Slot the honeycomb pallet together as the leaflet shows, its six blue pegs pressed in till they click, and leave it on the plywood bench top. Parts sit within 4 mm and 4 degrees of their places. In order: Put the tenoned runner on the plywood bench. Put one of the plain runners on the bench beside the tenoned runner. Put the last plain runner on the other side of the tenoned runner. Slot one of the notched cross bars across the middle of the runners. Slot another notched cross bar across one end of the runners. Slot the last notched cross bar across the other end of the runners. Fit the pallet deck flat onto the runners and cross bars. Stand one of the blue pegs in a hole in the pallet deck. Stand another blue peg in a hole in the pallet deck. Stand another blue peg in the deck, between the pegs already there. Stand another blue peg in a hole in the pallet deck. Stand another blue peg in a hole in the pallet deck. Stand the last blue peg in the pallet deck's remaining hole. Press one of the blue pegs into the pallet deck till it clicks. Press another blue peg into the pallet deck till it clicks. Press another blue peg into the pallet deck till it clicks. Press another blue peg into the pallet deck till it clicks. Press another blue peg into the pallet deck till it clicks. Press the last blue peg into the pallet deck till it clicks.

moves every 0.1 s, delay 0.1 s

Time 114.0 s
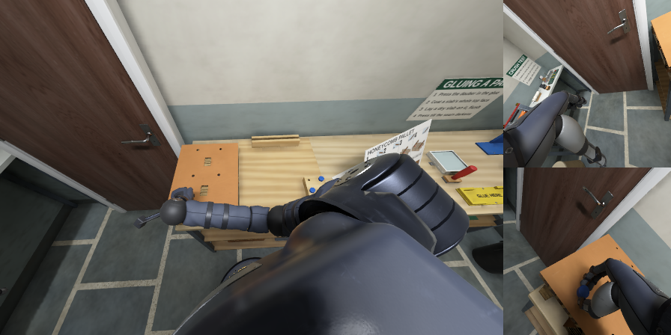C555 R434660315500600501461499592020t515529624i525564626m506563625r489543556l478542551e524627290 L367616235500600500561500421096t515512623i521394624m504394625r487393622l472396602e397532145 E462555

Rt500492500i500508500m500508500r500499502l500499501
Rm500508500r501497503l501497503
Ri499505500r500498506l500499504
Rr500499504l500499503
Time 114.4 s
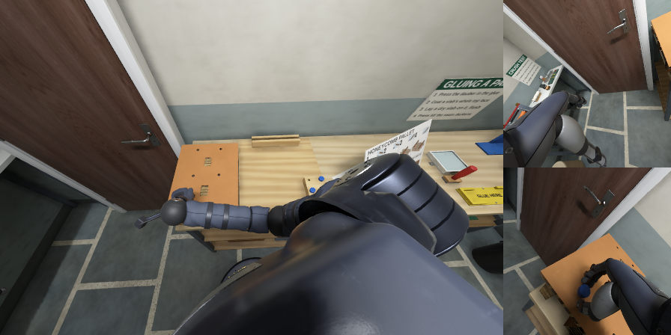C555 R434661315500600500461500592035t515522624i525572626m506572625r490540558l478540553e524627290 L367616235500600500561500421096t515512623i521394624m504394625r487393622l472396602e397532145 E462555

Rr500500503l500500502
R503494501r500500502l500500503
R507484502500502500500r500500502
R519482504500506500500r500500502l501500502
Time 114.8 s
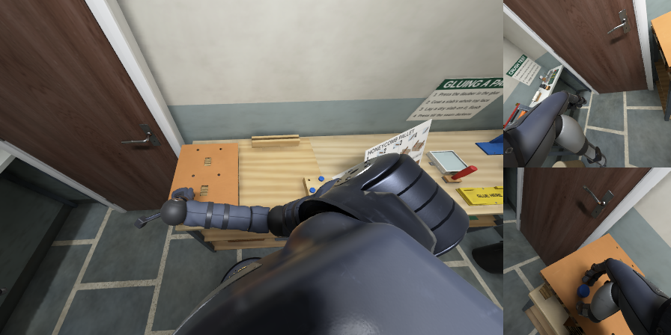C555 R436657316500600500463500593037t515521624i524573626m506573625r490540563l478540557e524628291 L367616235500600500561500421096t515512623i521394624m504394625r487393622l472396602e397532145 E462555

R534488506500510500500i500499500r500500502l501500502e520504501
R546495508500513500500r500500502
R552501510500514500500r500500502
R554504511500515499500l500499501
